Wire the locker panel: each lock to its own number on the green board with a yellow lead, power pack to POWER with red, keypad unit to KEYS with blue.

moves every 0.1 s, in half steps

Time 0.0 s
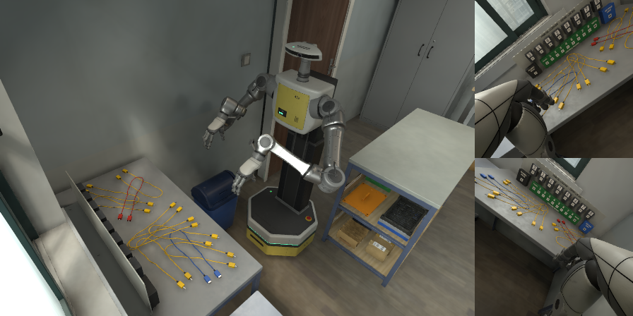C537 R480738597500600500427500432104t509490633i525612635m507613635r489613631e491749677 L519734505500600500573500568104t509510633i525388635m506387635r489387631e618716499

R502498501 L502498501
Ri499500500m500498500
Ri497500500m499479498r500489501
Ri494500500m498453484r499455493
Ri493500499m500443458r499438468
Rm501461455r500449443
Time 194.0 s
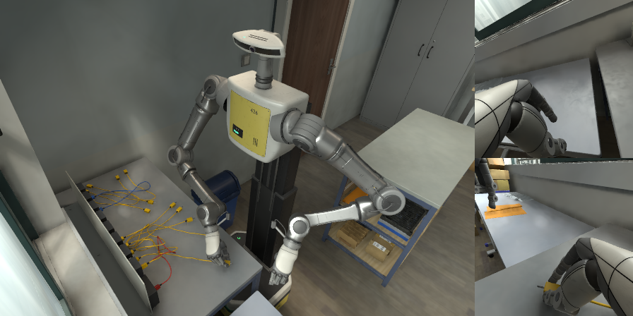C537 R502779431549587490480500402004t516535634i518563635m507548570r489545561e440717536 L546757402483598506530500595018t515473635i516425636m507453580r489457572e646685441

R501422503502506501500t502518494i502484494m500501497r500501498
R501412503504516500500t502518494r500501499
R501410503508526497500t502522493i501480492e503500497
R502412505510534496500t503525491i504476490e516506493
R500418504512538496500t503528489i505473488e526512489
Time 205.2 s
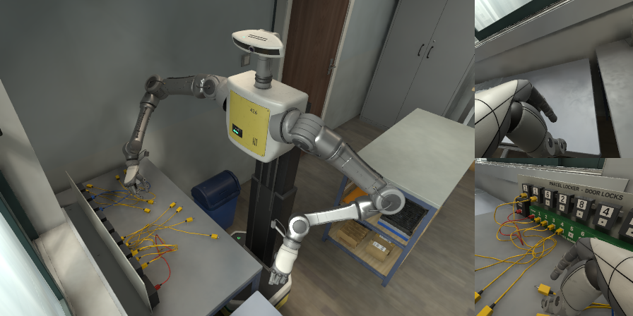C537 R395763515548587487467504406017t515527634i517575635m507547580r489543571e408660602 L546757402483598505530500595018t515473635i516425636m507453580r489457572e646685441

R494538541491470501500
R498546521496482500500
R501544507
R502526501
hold
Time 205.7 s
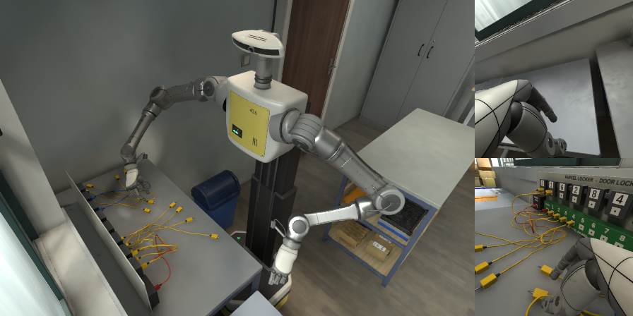C537 R394773521549586491481500402017t515527634i517575635m507547580r489543571e411672600 L546757402484598505530500595018t515473635i516425636m507453580r489457572e646685441

hold
hold
R502498501
R504498500t500501500
R520502497t500502500i500499500
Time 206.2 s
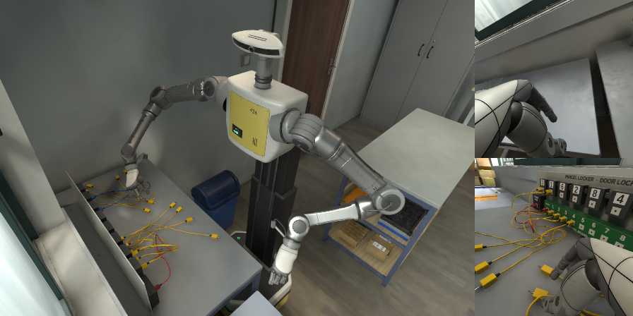C537 R394773520549587491481500402017t515528634i517575635m507547580r489543571e411672600 L546757402484598505530500595018t515473635i516425636m507453580r489457572e646685441

R539508494498500499500t501512497i501489497m500500498r500500499
R553516491t500501500i499498500m500501500r500500501
R556522490t500506499i500495499r500501500
R540526492t499495501i499505501m500500501r500500501
R516528498i499502501
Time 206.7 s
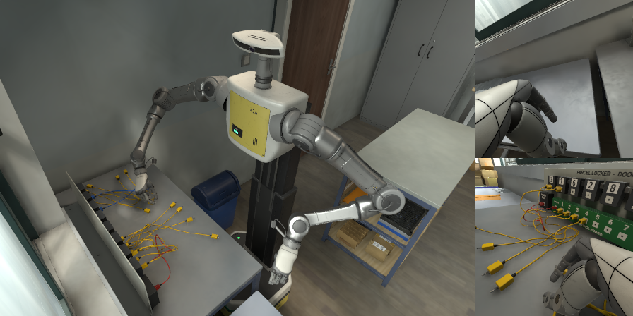C537 R405779518550586490481500402011t516532634i517571635m507547580r489544571e413675602 L546757402483598505530500595018t515473635i516425636m507453580r489457572e646685441

R497522501
R488514502
R483506504e496504490
R481500505
R481500505
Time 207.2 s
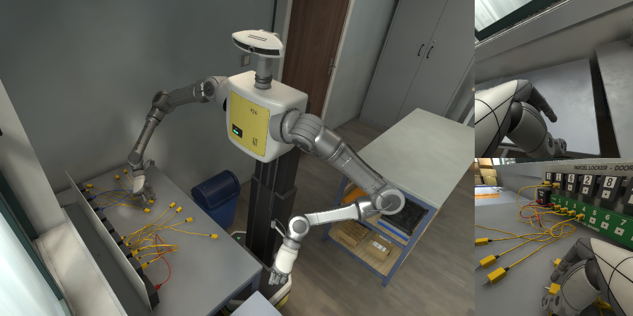C537 R401781519549586490481500402014t515530634i516572636m507547580r489543572e414678599 L546757402483598505530500595018t515473635i516425636m507453580r489457572e646685441

R485502505
R490504503
hold
hold
R499500502t500499501
Rt500500501i500498500
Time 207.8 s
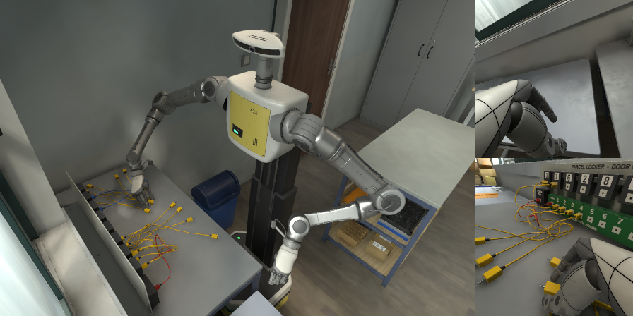C537 R399782519550586490481500402014t515530634i516572636m507547580r489543572e414679598 L546757402483598505530500595018t515473635i516425636m507453580r489457572e646685441

Rt501503501i501494500
Rt501505500i501494500
Rt501506500i501494500
Rt501507500i500494500
Ri500494500
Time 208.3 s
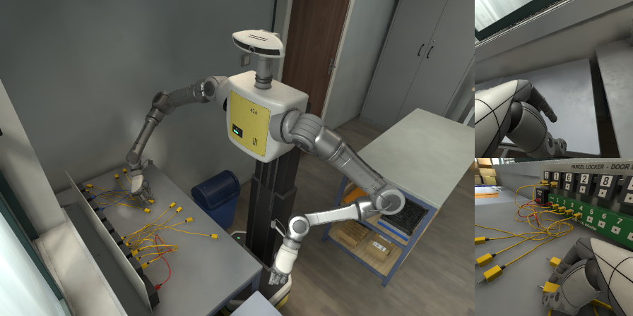C537 R399782520550586490481500402007t516533635i517565636m507547580r489543572e413678598 L546757402483598505530500595018t515473635i516425636m507453580r489457572e646685441

Rt501506498i501495498
Rt502519493i503483493m500500498r500500497
Rt503531487i505472486m500500496
Rt504535485i506468484r500500497
Rt504534485m500500497r500500497
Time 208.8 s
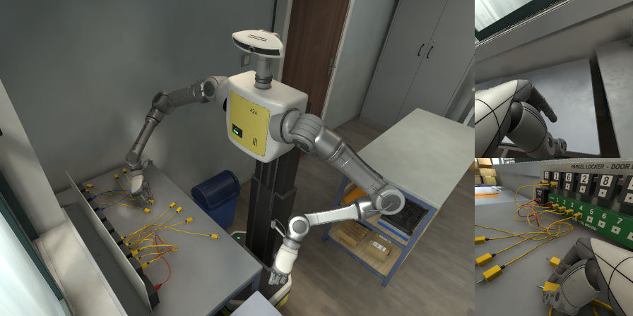C537 R399782520550586490481500402003t516535634i518563635m507547576r489543569e413678598 L546757402483598505530500595018t515473635i516425636m507453580r489457572e646685441

Rt504534485m500500497r500500497
Rt504534485i506468484m500500497r500500497
Rt504534485m500500497r500500497
Rt504535485i506467484m500500497r500501497
R502486501t504535485m500500497r500501497
